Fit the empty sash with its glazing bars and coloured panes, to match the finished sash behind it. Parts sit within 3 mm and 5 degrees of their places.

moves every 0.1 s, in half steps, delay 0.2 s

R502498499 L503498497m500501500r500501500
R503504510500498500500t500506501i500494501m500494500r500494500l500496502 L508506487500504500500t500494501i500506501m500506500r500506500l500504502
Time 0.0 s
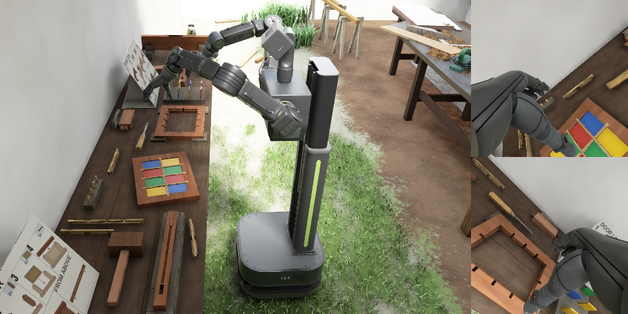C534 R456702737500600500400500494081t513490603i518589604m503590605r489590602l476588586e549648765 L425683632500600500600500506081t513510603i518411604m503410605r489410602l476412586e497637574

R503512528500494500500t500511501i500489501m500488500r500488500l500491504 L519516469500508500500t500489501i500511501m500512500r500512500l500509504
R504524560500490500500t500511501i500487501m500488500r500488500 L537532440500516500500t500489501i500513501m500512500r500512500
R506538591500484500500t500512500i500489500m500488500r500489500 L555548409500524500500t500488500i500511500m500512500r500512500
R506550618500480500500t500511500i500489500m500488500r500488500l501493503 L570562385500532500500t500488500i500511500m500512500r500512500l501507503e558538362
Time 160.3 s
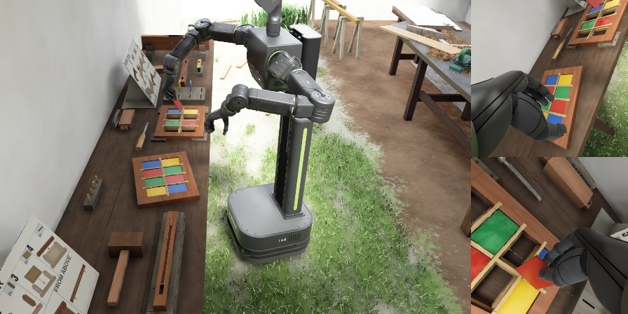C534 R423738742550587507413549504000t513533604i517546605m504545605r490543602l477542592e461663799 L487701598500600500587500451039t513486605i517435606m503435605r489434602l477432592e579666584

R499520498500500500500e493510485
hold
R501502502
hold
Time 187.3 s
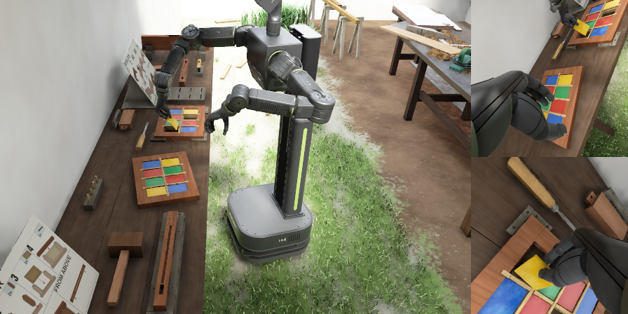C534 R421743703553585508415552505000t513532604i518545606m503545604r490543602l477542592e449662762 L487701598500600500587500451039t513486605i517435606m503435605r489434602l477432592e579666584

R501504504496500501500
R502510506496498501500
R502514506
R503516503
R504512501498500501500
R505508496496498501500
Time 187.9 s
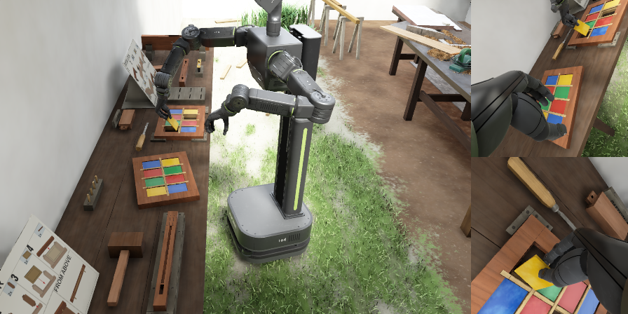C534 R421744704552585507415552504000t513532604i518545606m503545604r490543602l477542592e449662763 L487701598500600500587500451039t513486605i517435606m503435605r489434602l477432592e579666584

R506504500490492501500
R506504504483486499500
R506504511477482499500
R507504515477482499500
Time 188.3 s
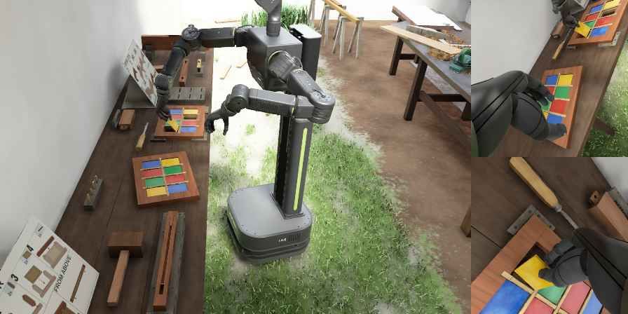C534 R422746703552585506415552502000t513532604i518545606m503545604r490543602l477542592e449663763 L487701598500600500587500451039t513486605i517435606m503435605r489434602l477432592e579666584

R508502512483486499500
R509500508
R508502506
R507504502t500506498i500495498m500499500r500499499
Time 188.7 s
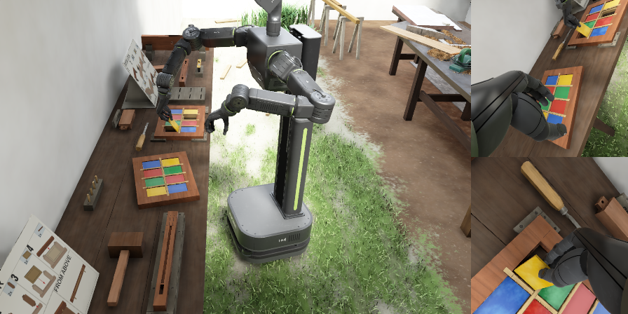C534 R422747705552585501415552488000t513532604i518545606m503545604r490543602l477542592e450665769 L487701599500600500587500451039t513486605i517435606m503435605r489434602l477432592e579666584

Rt500502499i500498499r500499500
Rt500499500i500501500m500501500r500501500l500501500
Rt500499500i500502500m500502500r500502500l500502500
Rt500499500i500502500m500503500r500503500l500503500
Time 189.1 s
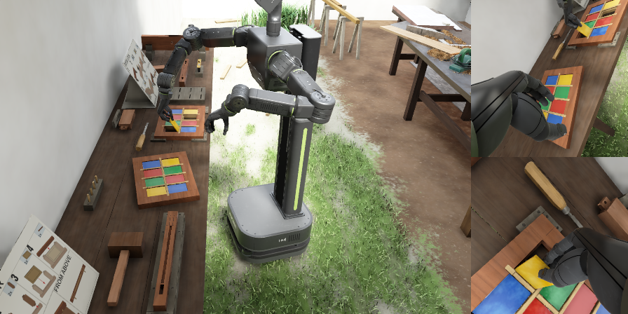C534 R423748705552585501416552486001t513532605i518545606m503545605r490543602l477542592e450665771 L487701598500600500587500451039t513486605i517435606m503435605r489434602l477432592e579666584

Rt500498500i500503500m500503500r500503500l500503500
Rt500496500i500506500m500504500r500506500l500505500
R501500502498500501500i500505500m500504500r500507500l500508500
Ri500503500l500506500
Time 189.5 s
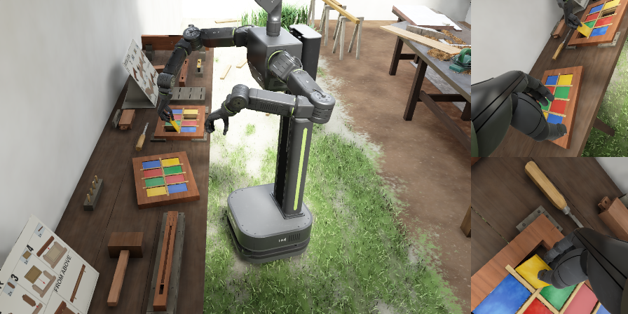C534 R423748705552585501416552486006t513530605i518548606m503548605r490546602l477545592e450665771 L487701598500600500587500451039t513486605i517435606m503435605r489434602l477432592e579666584

Rl500505500
R501500504501502502500t500498500i500501500m500502501r500503500l500505500
R494506502508512506500i500502500m500503501
R488514502513520515500
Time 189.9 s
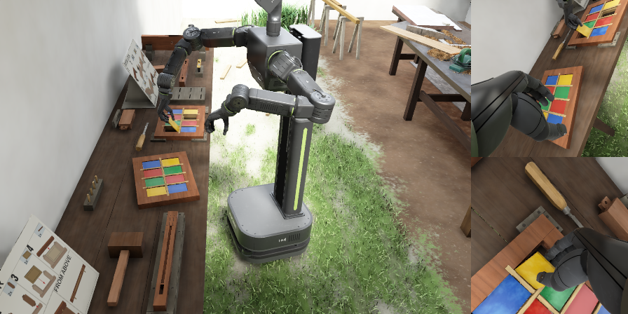C534 R423748705552585500415552486013t513527605i518553606m503551605r490552602l477552592e450666771 L487701598500600500587500451039t513486605i517435606m503435605r489434602l477432592e579666584

R487522500512520525500t500496500i500503500m500504500r500503500l500504500
R490528501507514535500t500498500i500501500m500502500r500502500l500502500
R494530502503506541500t500495500i500504500m500505500r500505500l500505500
R498530501500502544500t500498500i500501500m500501500r500501500l500501500e499504492
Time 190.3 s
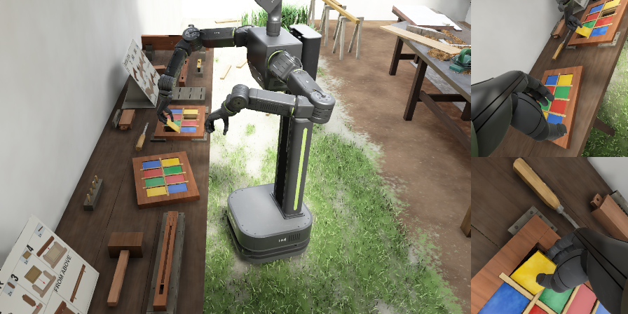C534 R421750705545589501411545496019t513524605i518555606m503555605r490556602l477557592e450665768 L487701598500600500587500451039t513486605i517435606m503435605r489434602l477432592e579666584

R501526502499500542500t500494500i500506500m500505500r500505500l500506500
R500524500499500536500t500499500i500501500m500501500r500501500l500501500
R498518501499500530500t500494500i500506500m500506500r500506500l500506500
R496512501499500523500t500499500i500501500m500501500r500501500l500501500
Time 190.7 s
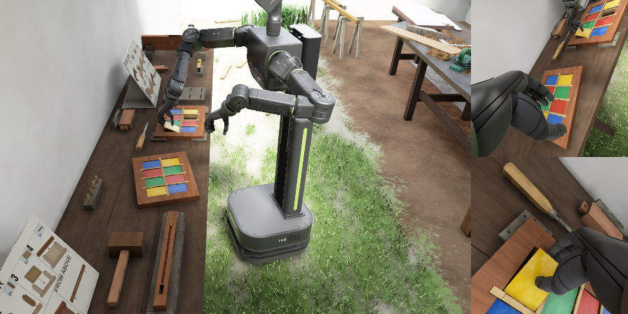C534 R420755705524597501403524498027t513520605i518559606m503559606r490560602l477561592e449666767 L487701598500600500587500451039t513486605i517435606m503435605r489434602l477432592e579666584

R494506502499500517500t500494500i500506500m500506500r500506500l500506500
R492502502t500495500
Ri499506500
hold
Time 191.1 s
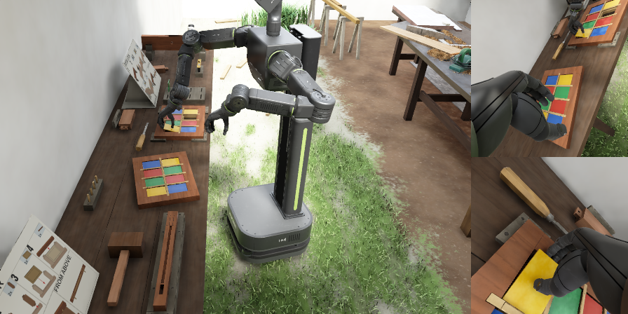C534 R419757705511599501401511498034t513516605i518562606m503563606r490564603l477566592e450668767 L487701598500600500587500451039t513486605i517435606m503435605r489434602l477432592e579666584

Ri499504500
hold
Ri500503499
hold
R501496502t500504500i501498500m500497500r500497500
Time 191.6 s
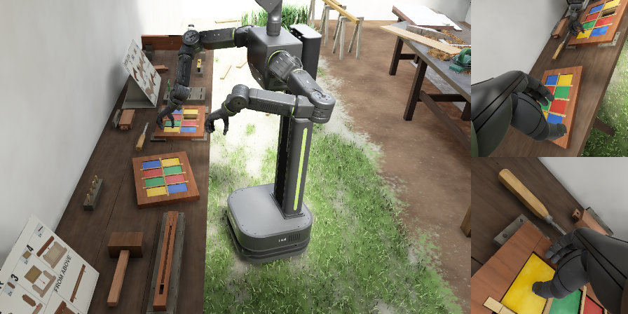C534 R418757705510599501401510498041t513512605i517566606m503566606r490567602l477568592e450668767 L487701598500600500587500451039t513486605i517435606m503435605r489434602l477432592e579666584

R501474502t500505500i501490501m500495500r500495500l500494499
R502444506t500505500i500489501m500495500r500495500l500490499e498466513
R500406519t500505500i500495500m500495500r500494500e500440534
R499386542499500503500t500505500i500496500m500495500r500494500l500496500e507424561 Le499492498
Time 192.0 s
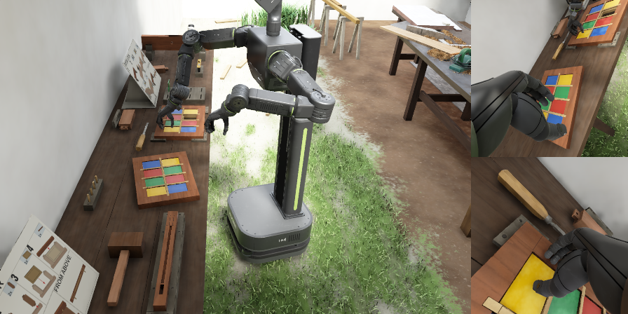C534 R418756705510599501401510498034t513516605i518562606m503562605r490563603l477565592e450668767 L487701598500600500587500451039t513486605i517435606m503435605r489434602l477432592e579666584

R494404586e520434596
R489440630499498504500i500497499m500499499 Le497504499
R484472660t500507498i500496498m500498499e555492646 Le496508499
R483490676501500504500t500502500i500500499m500499500
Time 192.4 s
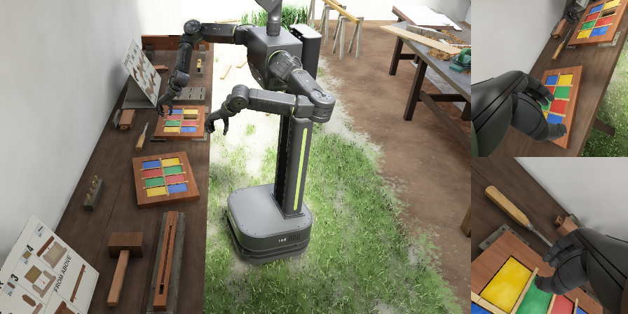C534 R417741712509600500400509498024t513521605i518556606m503557605r490557602l477559592e450658775 L487701598500600501587500451039t513486605i517435606m503435605r489434602l477432592e580665584

R482498680501500504500i500502501e581520648
R483500682i500502501e594520636
R485500681501500504500e598516622
R485500681499500504500e599508607
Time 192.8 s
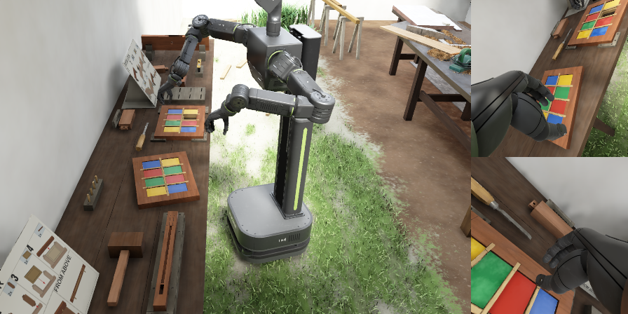C534 R414739738507600500400507497020t513523604i518556605m503556605r490557602l477559592e460657798 L487701599500600500587500451039t513486605i517435606m503435605r489434602l477432592e579666584

R484500679499500504500e600510590
R482500680499500504500e598512578
R482498680502500506500
R483498682
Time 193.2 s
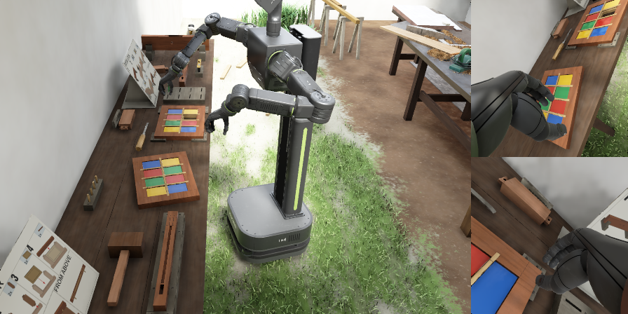C534 R411739766505600500400505497021t513523605i518556605m503556605r490557602l477559592e476659816 L487701599500600500587500451039t513486605i517435606m503435605r489434602l477432592e579667584

R482498680502500506500
R484498679
R483498676499500504500
R484500667502500506500
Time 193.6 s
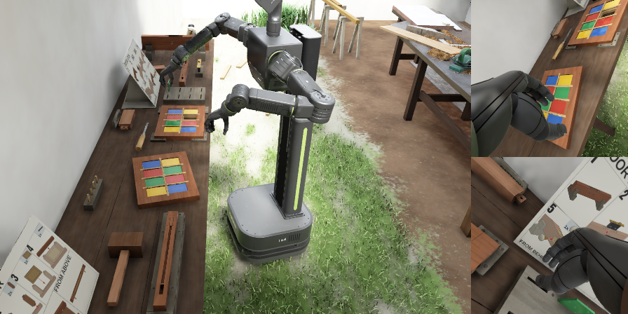C534 R408739794503600500400503497021t513523605i518556605m503556605r490557602l477559592e489661825 L487701599500600500587500451039t513486605i517435606m503435605r489434602l477432592e579667584

R488506632
R491512591
R497512549
R498508521501502502500
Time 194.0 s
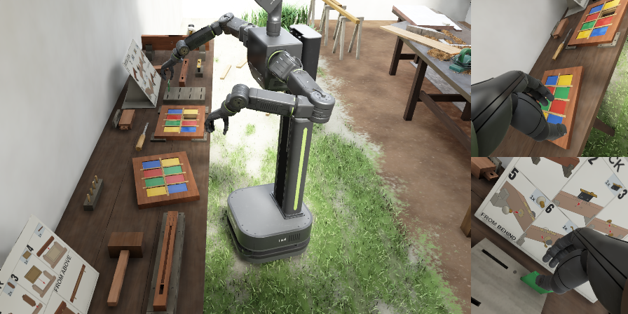C534 R406739819501600500400501497021t513523605i518556605m503556605r490557602l477559592e495662828 L487701599500600500587500451039t513486605i517435606m503435605r489434602l477432592e579666584

hold
hold
hold
hold
